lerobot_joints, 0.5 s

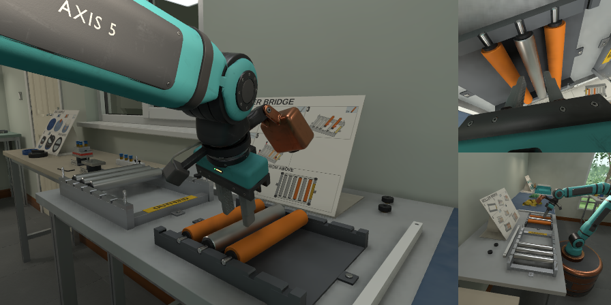R joints 8 -29 130 8 54 10, 456 -33 67, 44 5 -90, 32 93 21, 35. Camera 14 -207 248, 91 39 -16, 39 -92 -1
{"j1.pos": 8.5, "j2.pos": -28.8, "j3.pos": 130.1, "j4.pos": 8.2, "j5.pos": 53.5, "j6.pos": 9.6, "grip.pos": 32}

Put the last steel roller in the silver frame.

{"j1.pos": 7.7, "j2.pos": -26.5, "j3.pos": 132.3, "j4.pos": 8.3, "j5.pos": 48.9, "j6.pos": 9.6, "grip.pos": 32}
